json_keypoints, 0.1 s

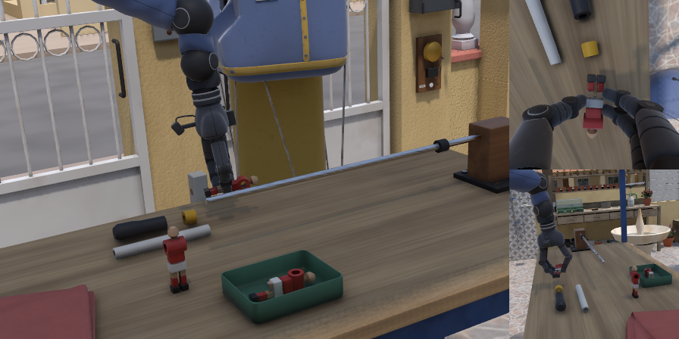R 802 -255 875, 7 11 -99, -99 -6 -8, 23, tips 0 -23 176, 15 22 177, -15 22 178. Camera 2247 -329 1378, -95 9 -31, 12 99 -7
{"arm": {"points": [792.7, -268.6, 994.0, 823.1, -253.9, 876.8, 780.2, -256.4, 873.3], "thumb": [0.0, -23.2, 175.7], "index": [15.2, 22.3, 177.3], "middle": [-15.2, 22.4, 177.6]}}

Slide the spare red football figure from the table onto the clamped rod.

{"arm": {"points": [819.8, -304.4, 1003.3, 849.9, -291.5, 887.0, 822.2, -285.6, 884.0], "thumb": [0.0, -5.4, 168.7], "index": [15.2, 8.6, 172.4], "middle": [-15.2, 7.6, 172.6]}}
